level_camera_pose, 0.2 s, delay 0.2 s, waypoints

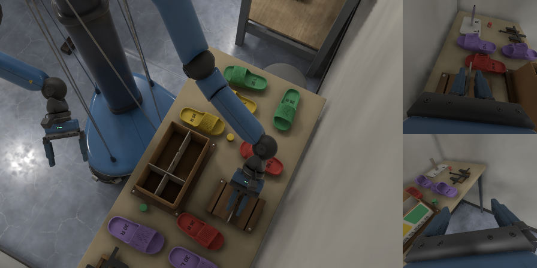R -415 1221 322, 14 47 -87, -99 0 -16, 94. L 106 1263 174, -38 57 -73, -89 1 46, 24. Base. Camera 1367, 0 95 32, 100 0 0
R396805330514547413401500484094 L526816294462557427411501546024 B500500500

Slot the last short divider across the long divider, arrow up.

L526816294462557427411501546000
